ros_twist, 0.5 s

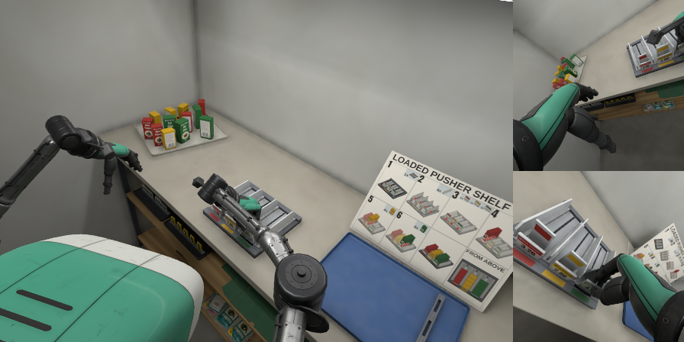R 610 47 79, -6 -19 -98, 94 -34 1, 0, tips 16 37 124, 24 53 126, 7 52 125, -10 43 56, -22 42 51. L 481 377 228, 0 0 -100, -100 0 0, 96, tips 15 12 123, 21 -106 124, 4 -106 125, -13 -107 122, -28 -104 102. Base. Camera 26 -213 772, 74 30 -60, 42 -91 6

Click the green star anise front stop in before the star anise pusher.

right_twist: {linear: {x: 0.000, y: 0.001, z: -0.021}, angular: {x: 0.00, y: 0.00, z: 0.00}}
right_gripper: {position: 0.000}
right_thumb: {thumb_x: 0.000, thumb_y: 0.000, thumb_z: 0.000}
right_index: {index_x: 0.000, index_y: 0.000, index_z: 0.000}
right_middle: {middle_x: 0.000, middle_y: 0.000, middle_z: 0.000}
right_ring: {ring_x: 0.000, ring_y: 0.000, ring_z: 0.000}
right_little: {little_x: 0.000, little_y: 0.000, little_z: 0.000}
left_twist: {linear: {x: 0.000, y: 0.000, z: 0.000}, angular: {x: 0.00, y: 0.00, z: 0.00}}
left_gripper: {position: 0.096}
left_thumb: {thumb_x: 0.000, thumb_y: 0.000, thumb_z: 0.000}
left_index: {index_x: 0.000, index_y: 0.000, index_z: 0.000}
left_middle: {middle_x: 0.000, middle_y: 0.000, middle_z: 0.000}
left_ring: {ring_x: 0.000, ring_y: 0.000, ring_z: 0.000}
left_little: {little_x: 0.000, little_y: 0.000, little_z: 0.000}
cmd_vel: {linear: {x: 0.000, y: 0.000}, angular: {z: 0.000}}
